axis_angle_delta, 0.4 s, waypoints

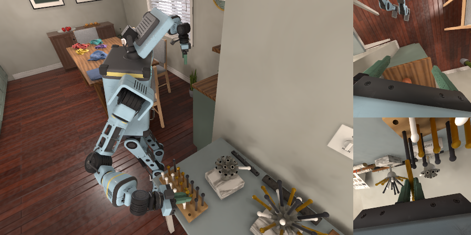R 245 -623 976, 91 19 -36, -22 97 -5, 11. L 340 290 1217, 0 0 -100, 0 100 0, 110. Base. Camera 215 -1002 1742, 2 77 -64, 100 -7 -6

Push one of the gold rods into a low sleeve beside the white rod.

right position: 3.4 1.8 7.4; rotation: -0.19 -0.34 -0.92 15.5; gripper: 0.0
left position: 0.0 0.1 -0.1; rotation: 0.19 0.92 -0.35 0.2
base: 0.0 0.0 0.0
